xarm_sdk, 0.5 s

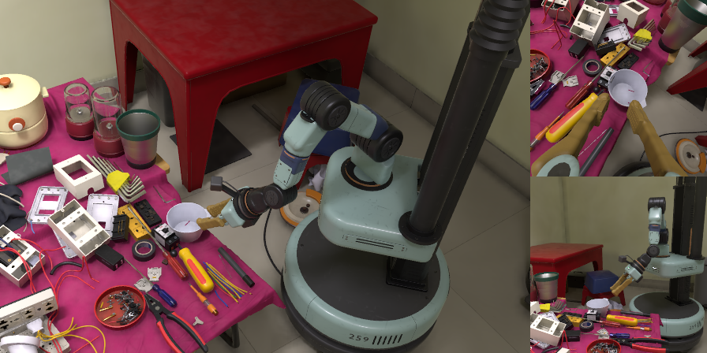R 386 138 394, 69 -18 -70, -26 -97 0, 29. Camera 163 1020 1391, 9 -72 -69, -98 -19 8
arm.set_servo_cartesian([386.2, 137.5, 394.1, -179.9, -45.5, -15.1])
arm.set_gripper_position(248)

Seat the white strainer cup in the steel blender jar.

arm.set_servo_cartesian([430.8, 100.9, 399.7, -179.5, -45.6, -4.6])
